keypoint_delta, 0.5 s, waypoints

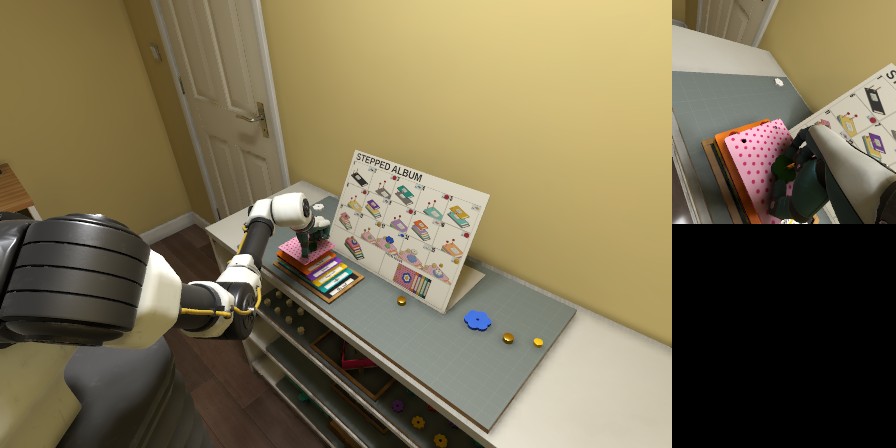R -123 671 886, 1 100 0, 29 0 96, 20, tips 16 22 107, 17 69 108, 7 45 63, -10 43 56, -22 42 51. Base. Camera 1558, -5 56 83, 100 8 0

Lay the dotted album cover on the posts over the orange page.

R490503513501500515492500486t500505498i501494498m500500500r500499500l500500500 B500500500
